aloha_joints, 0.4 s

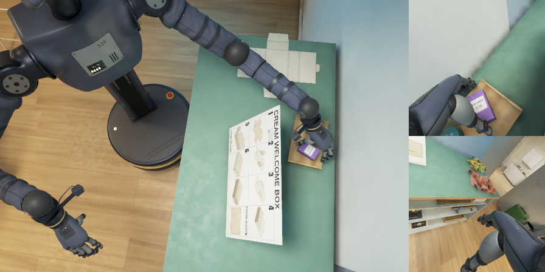R joints 20 62 -22 117 46 -71 36, 508 -339 148, 0 0 -100, 100 0 0, 96, tips 15 -12 123, 21 106 124, 4 106 125, -13 107 122, -28 104 102. L joints 43 33 -14 47 38 -51 10, 687 474 29, 7 -16 -98, -94 -35 0, 94, tips 15 7 124, 21 -102 125, 4 -102 125, -12 -102 122, -28 -101 104. Torso joints 690. Base. Camera 715 38 1121, -27 11 -96, 54 84 -5
[0.743, 0.582, -0.248, 0.819, 0.669, -0.891, 0.167, 0.98, 0.015, 0.007, 0.124, 0.021, -0.102, 0.125, 0.004, -0.102, 0.125, -0.012, -0.102, 0.122, -0.028, -0.101, 0.104, 0.355, 1.087, -0.387, 2.042, 0.801, -1.245, 0.629, 1.00, 0.015, -0.012, 0.123, 0.021, 0.106, 0.124, 0.004, 0.106, 0.125, -0.013, 0.107, 0.122, -0.028, 0.104, 0.102, 0.690, 0.000, 0.000, 0.000]

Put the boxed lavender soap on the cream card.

[0.742, 0.583, -0.248, 0.821, 0.669, -0.892, 0.168, 0.68, 0.015, -0.007, 0.125, 0.021, -0.084, 0.126, 0.004, -0.085, 0.126, -0.012, -0.085, 0.122, -0.028, -0.090, 0.109, 0.355, 1.087, -0.388, 2.042, 0.801, -1.246, 0.630, 1.00, 0.015, -0.012, 0.123, 0.021, 0.106, 0.124, 0.004, 0.106, 0.125, -0.013, 0.107, 0.122, -0.028, 0.104, 0.102, 0.690, 0.000, 0.000, 0.000]
